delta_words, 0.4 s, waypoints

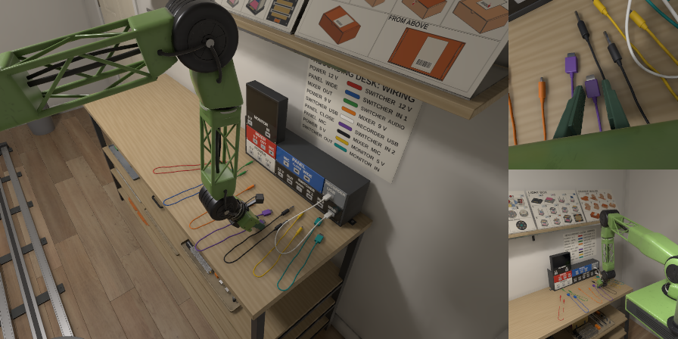R 25 848 717, 51 80 32, 53 0 -85, 30. Base. Camera 1676, 1 65 76, 100 -1 0

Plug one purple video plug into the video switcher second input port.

R down 2 tipaway 0 close 30
